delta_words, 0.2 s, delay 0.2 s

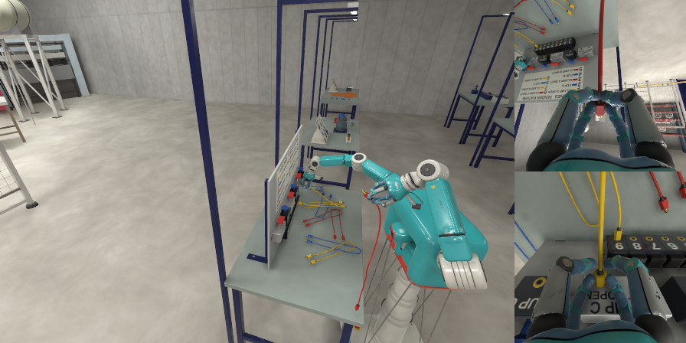R 343 1021 1627, -25 96 9, -88 -19 -44, 23, tips 0 -17 122, 16 0 121, 0 19 122, -20 0 122. L 418 548 770, -57 73 38, 4 48 -87, 12, tips 0 9 121, 9 0 122, 0 -17 123, -17 0 123. Base. Camera 1230, -1 48 88, 100 2 0

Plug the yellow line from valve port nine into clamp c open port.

R right 1 down 1 tipaway 0 open 13t500492502i508500502m500506502r494500502 L right 0 close 12t500482488i472500478m500531478r531500478 B500500500
